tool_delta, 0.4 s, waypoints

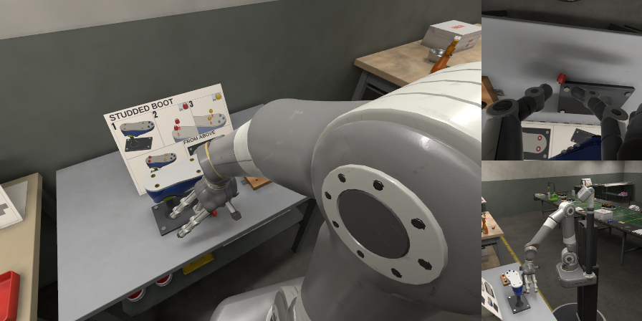R -81 619 400, -13 97 20, -84 0 -54, 29, tips 0 -27 175, 30 125 157, 0 25 178, -30 125 157. Base. Head -14 46. Camera 694, 0 72 70, 100 0 0

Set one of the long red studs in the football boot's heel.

R503502518504496512499t500500500i500500500m500500500r500500500 B500500500
